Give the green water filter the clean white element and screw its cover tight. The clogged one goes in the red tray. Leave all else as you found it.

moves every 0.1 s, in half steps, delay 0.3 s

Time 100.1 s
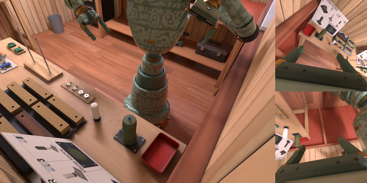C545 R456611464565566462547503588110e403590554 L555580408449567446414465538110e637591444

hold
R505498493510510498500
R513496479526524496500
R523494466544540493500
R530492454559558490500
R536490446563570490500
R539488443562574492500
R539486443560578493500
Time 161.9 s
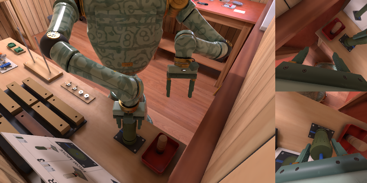C545 R498646345499600500600501507067e434577378 L547629372499589455400500503080e606607431

R501498503501390498500
R499498502501388498500
R500498500499390497500
R500500500498390499500
R500498500500390500500
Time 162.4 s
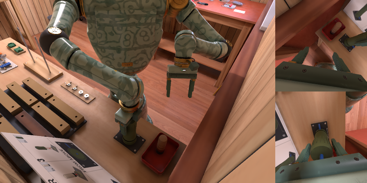C545 R498646345499600500545500589067e435573378 L547629372499589455400500503080e606607431

R499498502500390500500
R499498502501390498500
R499500502501390498500
R500500500499390497500
R500498500499398497500
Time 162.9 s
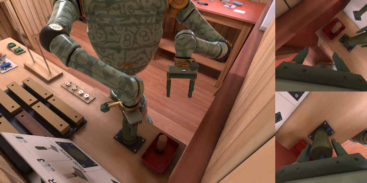C545 R498646345499600500446500584067e436570378 L547629372499589455400500503080e606607431

R499498502500436500500
R499500502500476500500
hold
hold
R500498500500504500460
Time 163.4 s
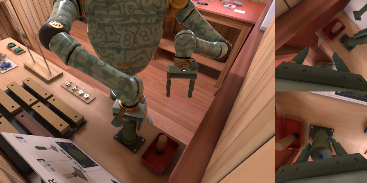C545 R498646345499600500402499520067e437568378 L547629372499589455400500503080e606607431

R500498500500516500460
R499498502501552503460
R499500502501590503490
R499500502501608503490
R499500502501612503490e497514501
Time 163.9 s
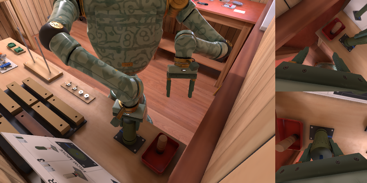C545 R498646345499600500404499529054e437568378 L547629372499589455400500503080e606607431

R499500502503610503500
R500500500503610503500
R500500500504612502500
R500500500504610502500
R500500500504612502500
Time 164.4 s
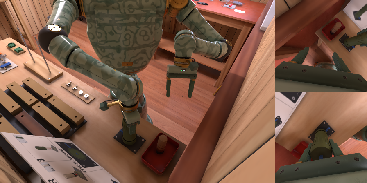C545 R498646345500600499472501596054e435571378 L547629372499589454400500503080e606607432

R501500498504612502500
R501500498504612502500
R501500498504610500500
R501500498504610500500
R500500496504612500500
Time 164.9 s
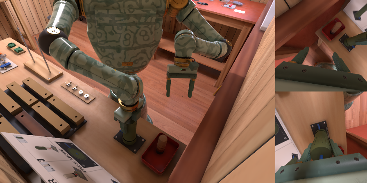C545 R498646345499600498569502572054e434573378 L547629372499589454400500503080e606607432

R500500496504612500500
R500500496504612500500e497522503
R498500495503612499500
R498500495503612499500
R498500495503612499500
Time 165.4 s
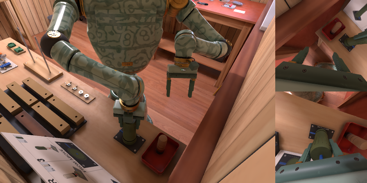C545 R498647345498600499598501478054e434576378 L548629372499589454400500503080e606607432

R497500497503612499500
R495500496501610498500
R495500496501612498500
R495500496501610498500
R495500496501604498500
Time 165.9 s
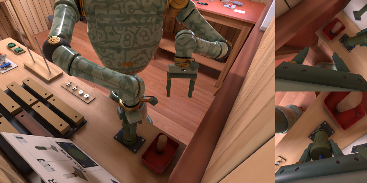C545 R498647345498600499531500405054e434581378 L548629372499589454400500503080e606607431

R495500496501566498500
R494500498501524498500
hold
hold
R497500501500500500500
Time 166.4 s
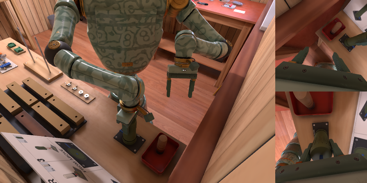C545 R498647345498600500453499412054e434585379 L548629372499589455400500503080e606607431

hold
hold
hold
R499498502
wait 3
R499498502500500500513
R498498499500494500500
R496500498501484498500
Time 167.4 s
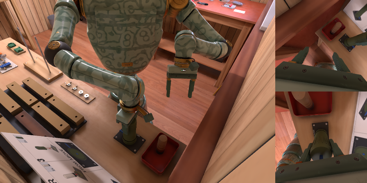C545 R498647345498600500452499412054e434585379 L547629371499589455400500503080e606607431

R496500498501450498500
R498500499501414498500
R500498500500396500500
R499498502498394499500
R499498502499394497500
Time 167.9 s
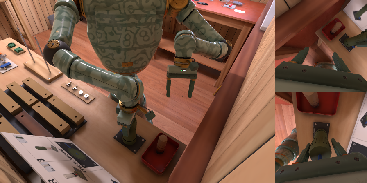C545 R498647345499600500476500403067e434585379 L547629372499589455400500503080e606607431

R499498502501394498500
R500500500500394500500
R500500500498396499500
R502498501499394497500
R499498502501394498500
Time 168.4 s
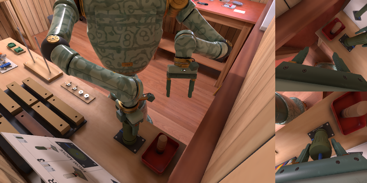C545 R498647345499600501568501427067e434580378 L547629372499589455400500503080e606607431

R499498502500394500500
R501500503498394499500
R501500503499396497500
R500498500501394498500
R500498500500394500500
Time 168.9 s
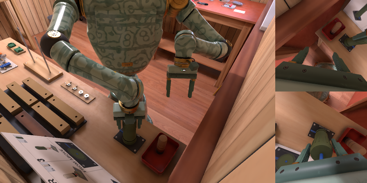C545 R498647345499600500598501517067e435576378 L547629372499589455400500503080e606607431

R500500500498394499500
R499498502499394497500
R497498501501394498500
R500498500501394498500
R499500502501396498500
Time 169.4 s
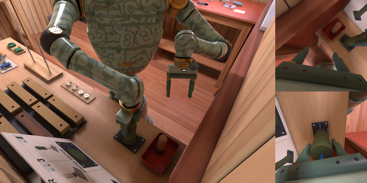C545 R498647345499600500539501592067e436573378 L548629372499589455400500503080e606607431

R499500502498396499500
R500500500498394499500
R502498501501394498500
R501498503501394498500
R499498502498396499500
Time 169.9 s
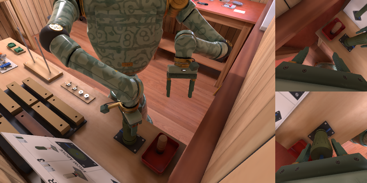C545 R498647345499600500445500583067e436570378 L547629372499589455400500503080e606607431

R499498502498402499460
R500500500500444500460
R500500500500494500460
R500500500502546501490
R500500500502586501490
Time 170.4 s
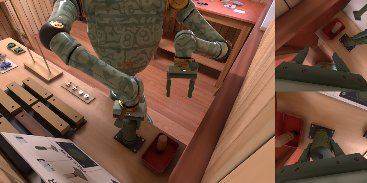C545 R498647345499600500400499506054e437568378 L547629372499589455400500503080e606607431

R498500499502604501490
R498500499502608501500
R498500499502606501500
R500500500504606502500e500516500
R500500500504608502500
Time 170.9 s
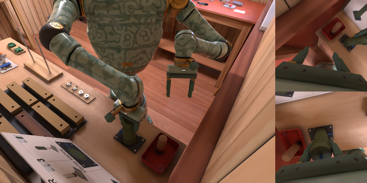C545 R498647345499600499421500562054e437569378 L547629372499589454400500503080e606607431

R498500499504608502500
R498500499504608502500
R498500499504606502500
R498500499504608502500
R498500499504608500500
